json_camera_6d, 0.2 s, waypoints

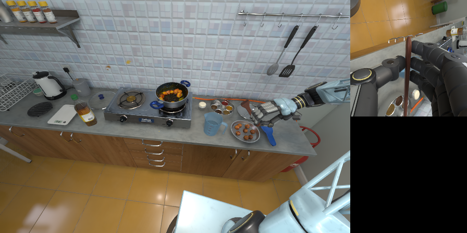R 440 21 732, -80 46 39, -59 -74 -32, 1, tips 0 -15 175, 30 9 177, 0 9 177, -30 10 178. Base. Head 16 48. Camera 845, 0 -67 -74
{"arm": {"position": [0.440, 0.021, 0.732], "rotation": [-0.144, 0.484, -0.863, -0.586, -0.745, -0.320], "gripper": 0.001, "thumb": [0.000, -0.015, 0.175], "index": [0.030, 0.009, 0.177], "middle": [0.000, 0.009, 0.177], "ring": [-0.030, 0.010, 0.178]}, "base": [0.000, 0.000, 0.000], "head": [0.275, 0.832]}

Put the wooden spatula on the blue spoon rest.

{"arm": {"position": [0.489, 0.048, 0.738], "rotation": [-0.122, 0.550, -0.826, -0.628, -0.687, -0.365], "gripper": 0.000, "thumb": [0.000, 0.012, 0.161], "index": [0.030, -0.007, 0.170], "middle": [0.000, -0.008, 0.169], "ring": [-0.030, -0.004, 0.171]}, "base": [0.000, 0.000, 0.000], "head": [0.275, 0.832]}
